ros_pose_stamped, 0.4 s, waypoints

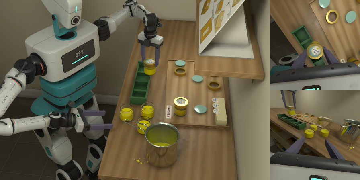R 339 -41 69, 41 84 -34, 90 -44 1, 92. L 254 405 137, 1 0 -100, 98 20 1, 70. Base. Camera 1318 -966 1290, -51 60 -61, 76 65 -1
right_pose: {position: {x: 0.3389, y: -0.0406, z: 0.0694}, orientation: {x: -0.695, y: -0.435, z: -0.487, w: 0.301}}
right_gripper: {position: 0.0923}
left_pose: {position: {x: 0.2542, y: 0.4046, z: 0.1367}, orientation: {x: 0.632, y: 0.775, z: 0.003, w: 0.001}}
left_gripper: {position: 0.0697}
base: {forward: 0.0000, left: 0.0000, turn_left: 0.000}

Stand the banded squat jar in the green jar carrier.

right_pose: {position: {x: 0.3389, y: -0.0408, z: 0.0695}, orientation: {x: -0.695, y: -0.435, z: -0.487, w: 0.301}}
left_pose: {position: {x: 0.2541, y: 0.4045, z: 0.1377}, orientation: {x: 0.632, y: 0.775, z: 0.004, w: 0.001}}
left_gripper: {position: 0.0607}
base: {forward: 0.0000, left: 0.0000, turn_left: 0.028}
